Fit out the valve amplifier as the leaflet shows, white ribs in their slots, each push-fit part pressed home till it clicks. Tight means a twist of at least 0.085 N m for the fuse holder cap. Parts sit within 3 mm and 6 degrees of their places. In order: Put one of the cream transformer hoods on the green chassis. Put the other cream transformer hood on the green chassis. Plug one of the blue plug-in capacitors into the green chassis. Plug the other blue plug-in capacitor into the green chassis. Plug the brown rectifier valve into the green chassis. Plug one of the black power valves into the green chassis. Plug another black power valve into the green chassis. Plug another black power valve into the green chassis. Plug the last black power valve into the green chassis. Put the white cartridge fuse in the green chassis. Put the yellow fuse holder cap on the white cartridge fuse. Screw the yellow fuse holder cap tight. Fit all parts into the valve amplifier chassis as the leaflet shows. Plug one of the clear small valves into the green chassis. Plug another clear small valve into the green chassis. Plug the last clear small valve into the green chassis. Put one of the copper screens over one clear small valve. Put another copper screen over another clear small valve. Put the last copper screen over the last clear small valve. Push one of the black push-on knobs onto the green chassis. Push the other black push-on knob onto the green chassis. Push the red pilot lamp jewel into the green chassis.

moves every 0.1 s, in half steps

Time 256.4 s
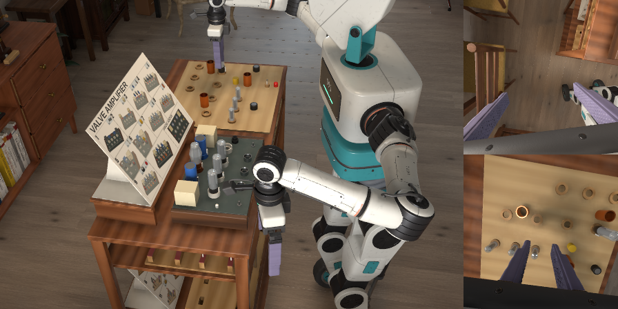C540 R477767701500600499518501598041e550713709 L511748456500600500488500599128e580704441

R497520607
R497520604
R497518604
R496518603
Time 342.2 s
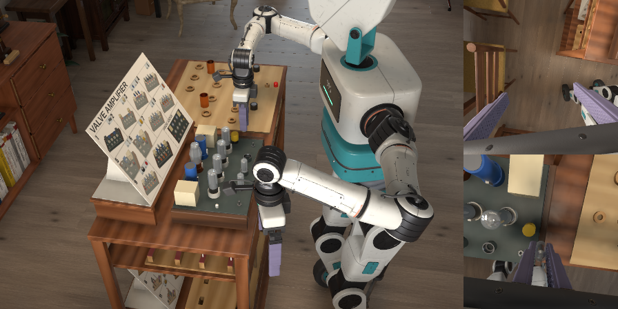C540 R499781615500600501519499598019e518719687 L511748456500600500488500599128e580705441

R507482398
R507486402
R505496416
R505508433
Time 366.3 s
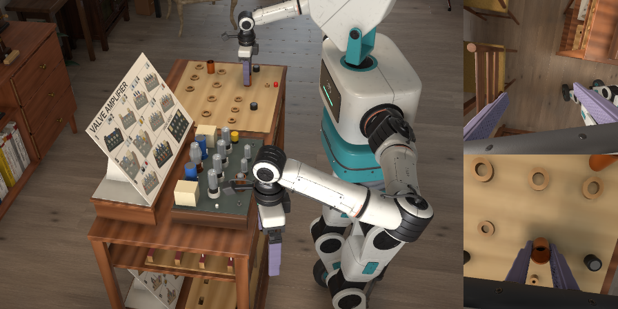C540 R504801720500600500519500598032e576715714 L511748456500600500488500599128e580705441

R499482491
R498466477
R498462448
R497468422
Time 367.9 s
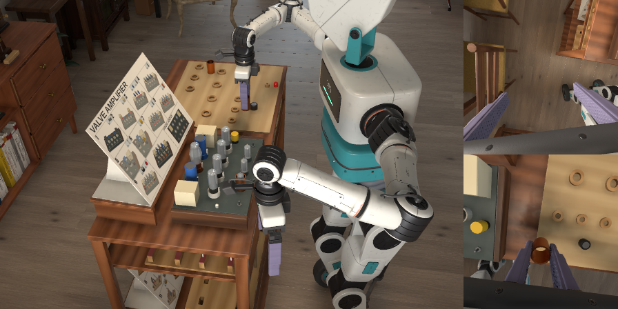C540 R500777643500600501519499598032e543717706 L511748456500600500488500599128e580705441

R496474393
R496474393
R496474393e415486430 Le500500500
R494474394e421478421
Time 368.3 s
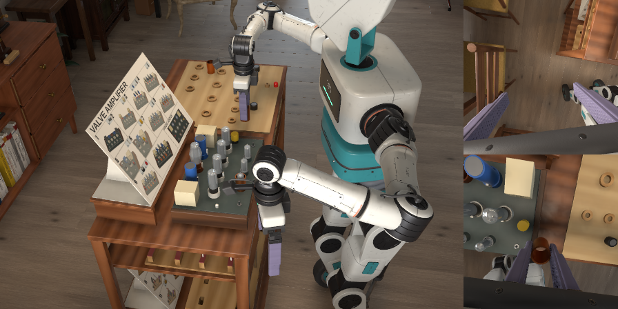C540 R499772623500600501519499598032e522716692 L511748456500600500488500599128e580705441

R496472393e426484415
R496472393e433486408
R496474393e443482408
R497478395e452482404
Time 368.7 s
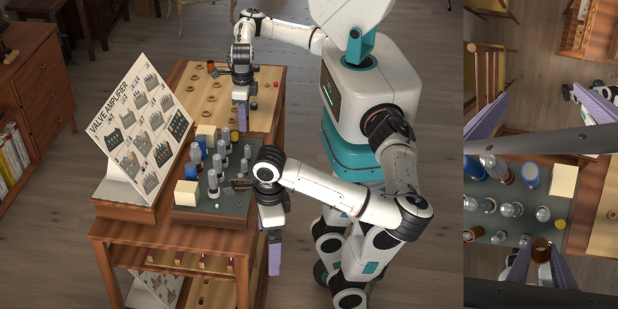C540 R498766596500600501519499598032e507712672 L511748456500600500488500599128e580705441

R496480393e461480403
R496488396
R496504410
R498522431
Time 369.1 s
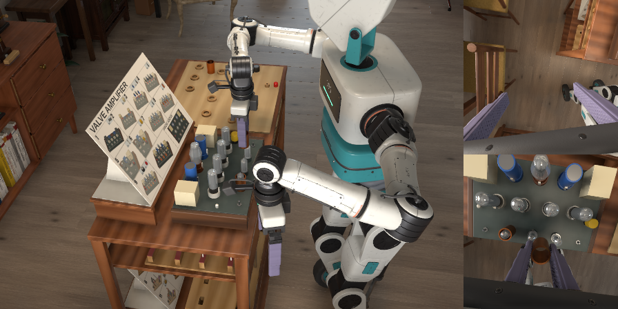C540 R498765576500600501519499598032e500709651 L511748456500600500488500599128e580705441

R499530460
R499526484
R499516496
hold
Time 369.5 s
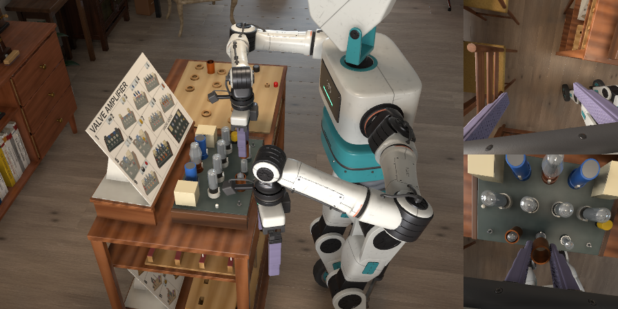C540 R497769572500600500519500598032e499712646 L511748457500600500488500599128e580705441

R500500500
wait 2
R500508500
R500518500
R500530500
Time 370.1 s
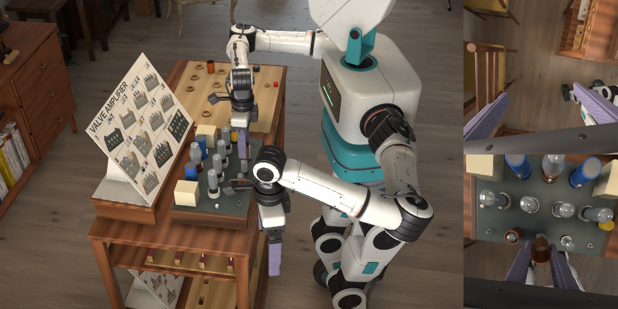C540 R497771572500600500519500598032e499713646 L511748456500600500488500599128e580705441

R500538500
R500542500
R500538500
R500534500
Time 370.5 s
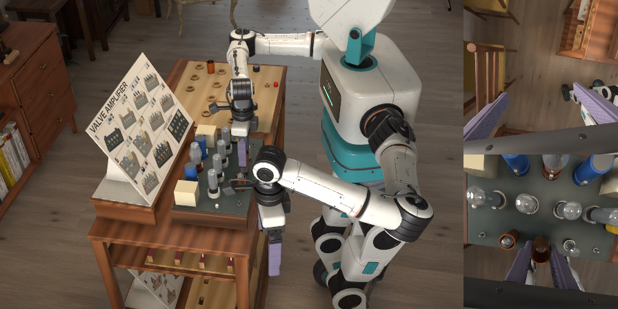C540 R497780572500600501519499598032e499717646 L511748456500600500488500599128e580705441

R500528500
R500524500
R500518500
R500508500
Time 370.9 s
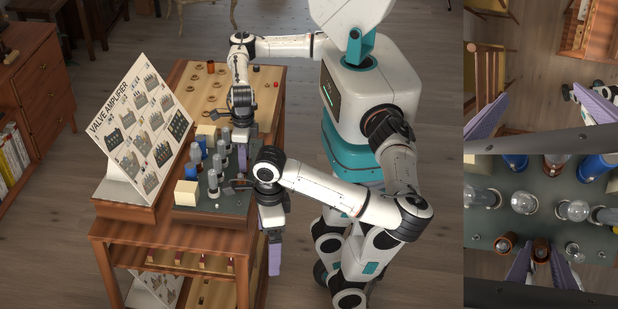C540 R497785572500600501519499598032e499720646 L511748456500600500488500599128e580705441

hold
hold
R500506500
R500512500
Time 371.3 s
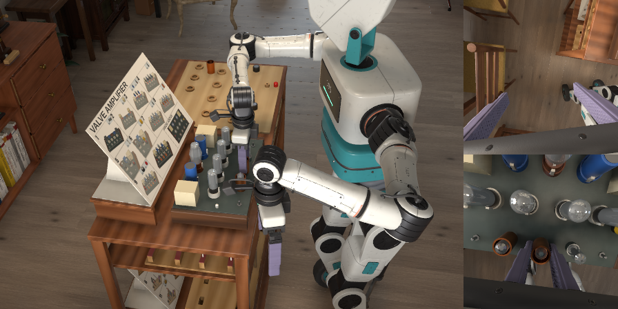C540 R497786572500600500519500598032e499721646 L511748456500600500488500599128e580705441

R500514500
R500514500
R500518500
R500520500
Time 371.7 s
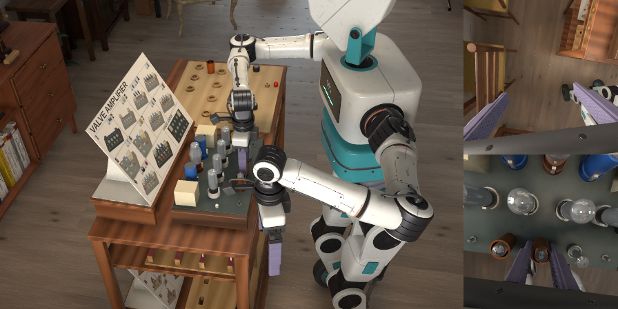C540 R497789572500600500519500598032e500722646 L511748457500600500488500599128e580705441

R500526500
R500532500e501512502
R500532500e501508504
R500532500
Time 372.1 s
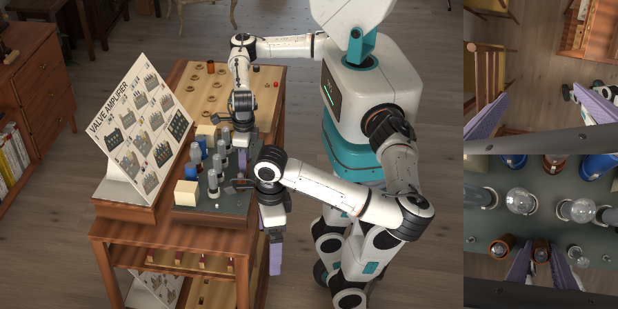C540 R497789572499600500519500598033e500722646 L511748457500600500488500599128e580705441

hold
hold
R500518500
R500506500
R500500500
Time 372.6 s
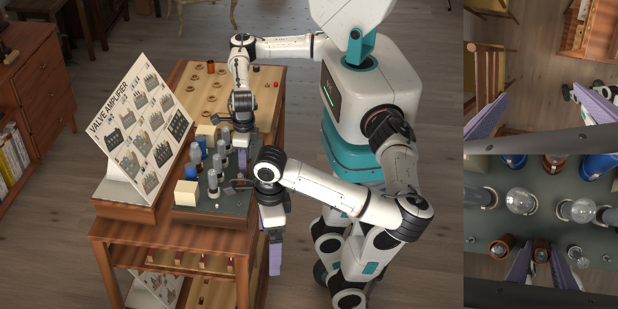C540 R497789572499600500519500598032e500722647 L511748456500600500488500599128e580706441

R500496500499500498500
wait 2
R500498500499500498511
hold
R500500500
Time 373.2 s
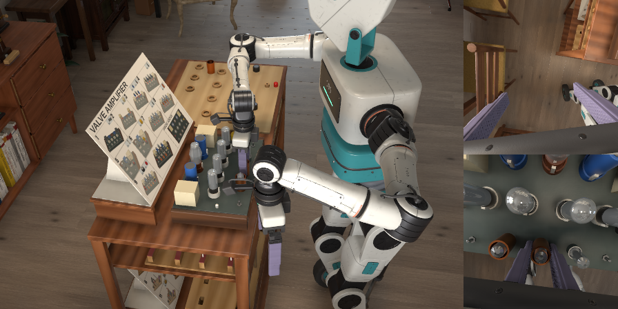C540 R497789572499600500519500598032e500722647 L511748456500600500488500599128e580705441

hold
hold
hold
hold
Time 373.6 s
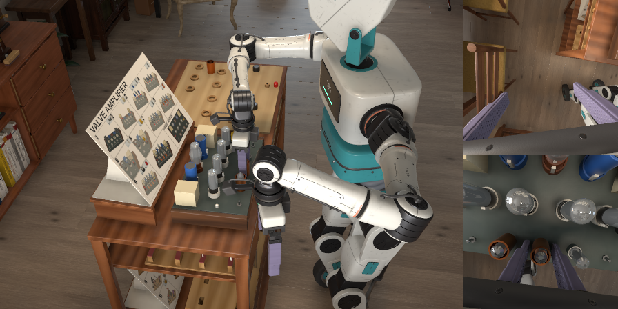C540 R497789572500600500519500598043e500722647 L511748456500600500488500599128e580705441

R500480500
R500456500
R500430503
R498412511
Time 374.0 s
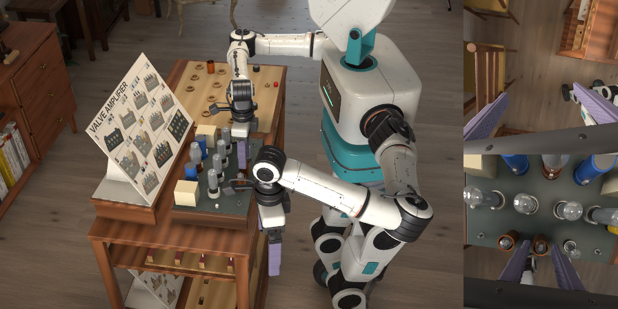C540 R497778572500600500519500598043e499718647 L511748456500600500488500599128e580705441

R494412533
R490422556501500502500
R486446578e518470568
R483468595501500502500
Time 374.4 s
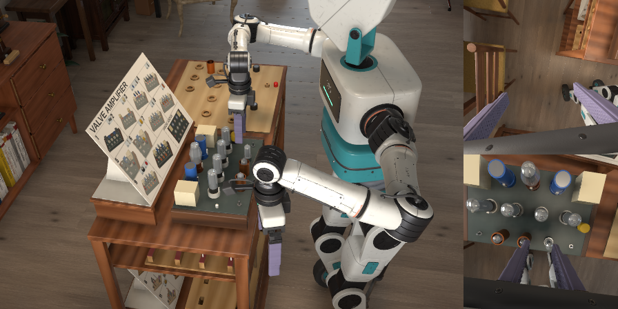C540 R495764583499600500519501598043e502710657 L511748456500600500488500599128e580705441

R480490604502500503500
R480506604502500503500
R480514604502500503500
R480514604502500503500
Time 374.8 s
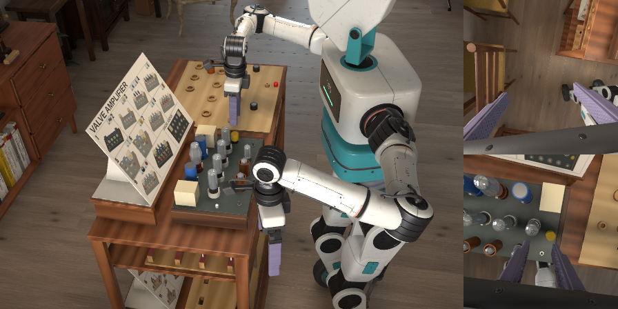C540 R490764609496600500518501598043e510711677 L511748456500600500488500599128e580705441

R478514605502500503500
R480516604502500503503e563510576
R480516604502500503500e565508569
R481516606502500503500e567506561 Le500504500
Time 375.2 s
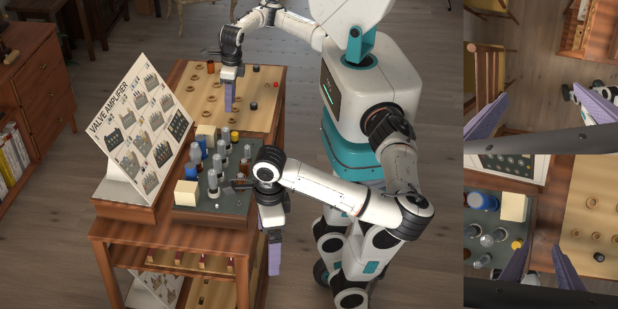C540 R487767629494600501518501598045e524714694 L511748456500600500488500599128e580704441

R480514604502500503500
R480514604502500503500
R480514604502500503500
R478516605501500504500
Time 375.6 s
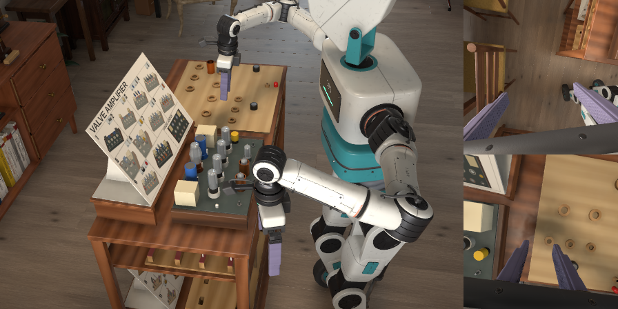C540 R482771654491600501518501598046e539716704 L511748456500600500488500599128e580705441

R480514604502500506500
R480514604
R480514604502502503500
R480514604502502503500
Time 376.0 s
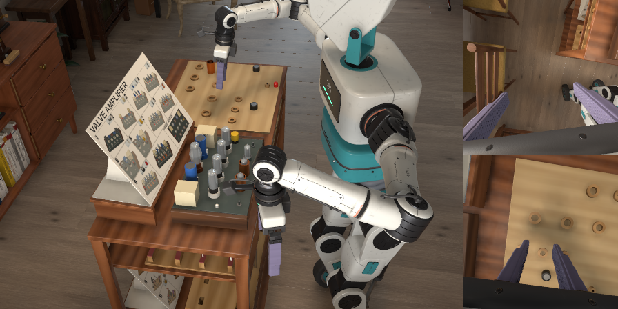C540 R478774677488599502519501598046e551717710 L511748456500600500488500599128e580705441

R480514604503500505500
R478514605
R480516604501500504500
R480516604501500504500
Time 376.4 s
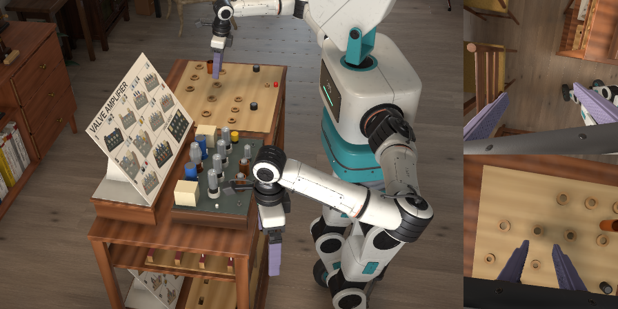C540 R473777700485599502518501598046e556717711 L511748456500600500488500599128e580705441

R480514604503500505500
R479514603503500505500
R479516603
R480516604501500504500
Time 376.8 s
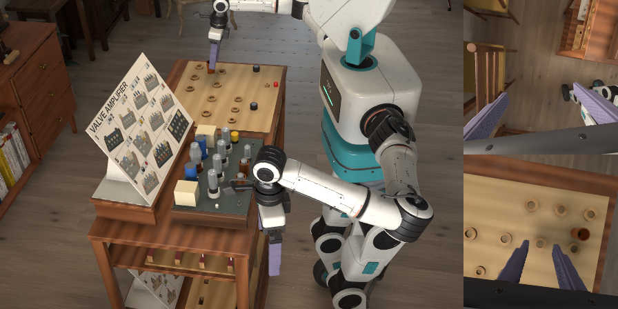C540 R469780723483599503518500598046e555718711 L511748456500600500488500599128e580705441

R479516603
R480516597503500505500e462500487 Le498500501
R482524583
R485526566502500503500
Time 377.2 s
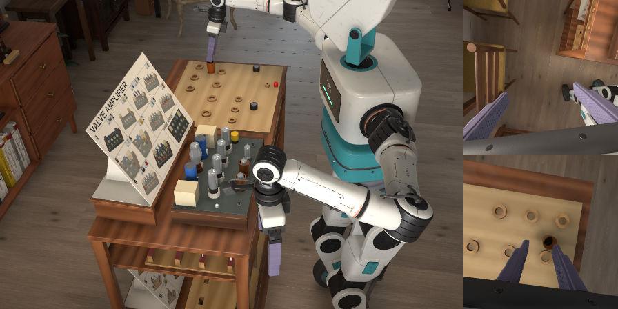C540 R466785743481598503518500598046e548718709 L511748456500600500488500599128e580705441

R489530540
R494526519
R496514505
hold
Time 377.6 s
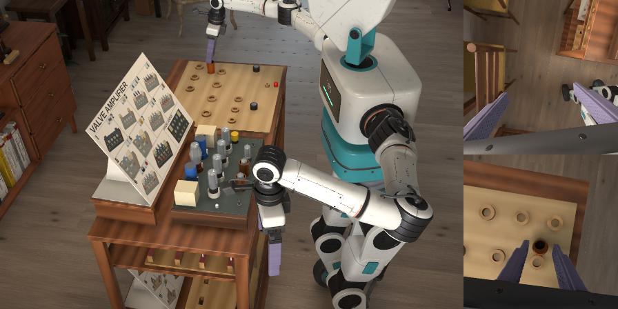C540 R465789747480598503518500598046e543720706 L511748456500600500488500599128e580705441

hold
hold
R498522501
R498540501
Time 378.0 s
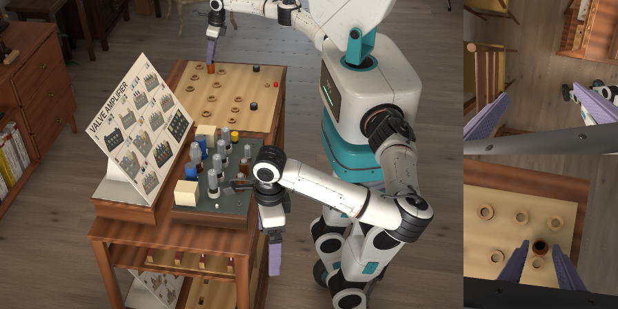C540 R465792747480598504518500598046e542721706 L511748456500600500488500599128e580705441

R497544500
R499538498
R502530499
R500522500
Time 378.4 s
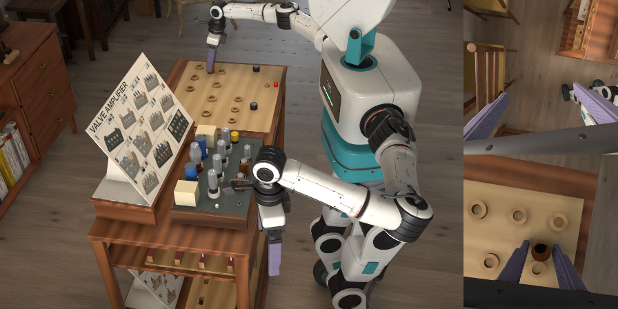C540 R465800747480598504518500598046e541723705 L511748456500600500488500599128e580705441

R500512500
hold
hold
R500500500500502500460
R500500500500500500460
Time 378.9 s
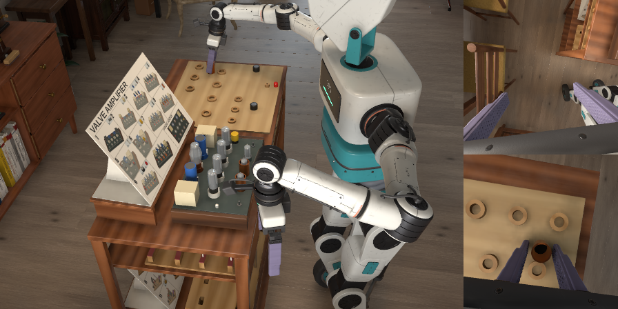C540 R464801747480598504519500598046e541724705 L511748456500600500488500599128e580705441

R500500500500500500460
R500500500500500500464
hold
hold
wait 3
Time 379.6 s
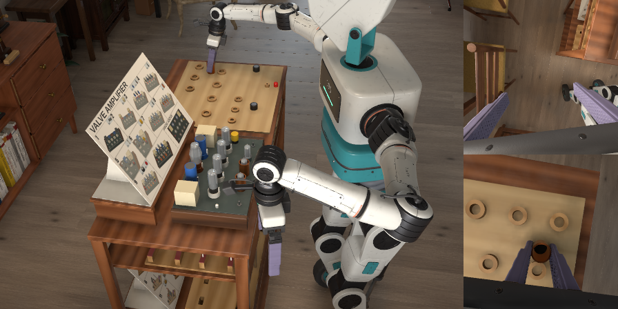C540 R464801747480598504518500598032e541724705 L511748456500600500488500599128e580705441

R502478499
R501454492
R507434471
R512426448
